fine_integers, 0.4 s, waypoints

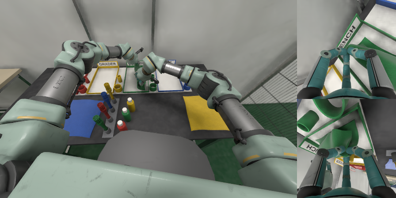R 619 144 909, 38 38 -85, -66 75 3, 8, tips 0 -12 146, 6 4 143, -14 7 145. L 816 224 926, 71 2 -71, -22 -94 -24, 2, tips 0 11 144, 6 -3 142, -7 -4 143. Base. Head 8 52. Camera 102 12 1380, 60 9 -79, 14 -99 0
61934,14364,90879,-9180,24466,3097,768,0,-1243,14560,619,422,14339,-1371,744,14509,81613,22426,92575,-27401,4570,-11298,151,0,1150,14387,560,-322,14246,-715,-420,14304,0,0,0,1409,9078

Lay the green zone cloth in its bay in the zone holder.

61357,17473,89163,-9184,24445,3105,0,0,-510,14223,-20,-2,14022,-554,288,14029,81076,24812,90912,-27399,4575,-11303,446,0,-291,13532,-1207,639,12994,1140,615,12978,6,-14,-1,1404,9075
